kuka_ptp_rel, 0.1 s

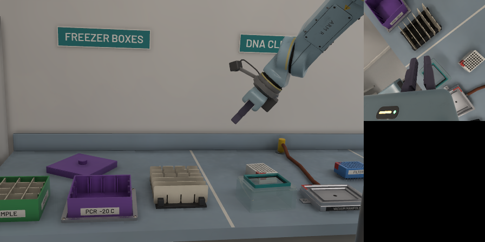R joints -12 8 4 122 43 39 82, 468 205 217, 28 55 -79, 89 -45 0, 14. Torso joints 523. Camera -440 487 419, 96 -15 -23, -15 -99 4

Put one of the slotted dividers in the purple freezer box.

PTP_REL {A1 -0.58, A2 3.35, A3 0.85, A4 -3.02, A5 -0.40, A6 0.55, A7 -1.94}
